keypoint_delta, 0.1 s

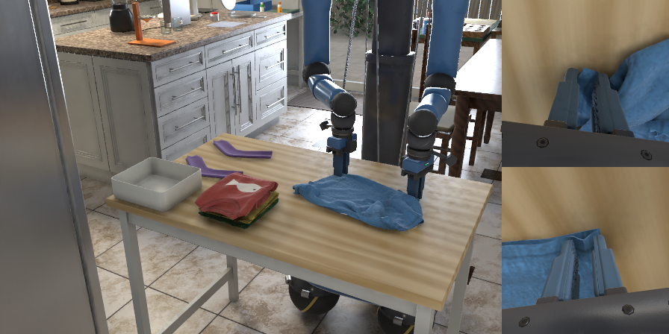R 267 710 1522, 0 100 -1, 73 1 68, 19. L 451 710 1337, 0 100 0, -71 0 -70, 18. Base. Camera 1505, -1 41 91, 100 3 0

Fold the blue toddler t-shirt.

R499502500505501503498500497 L500502500503501503497500497
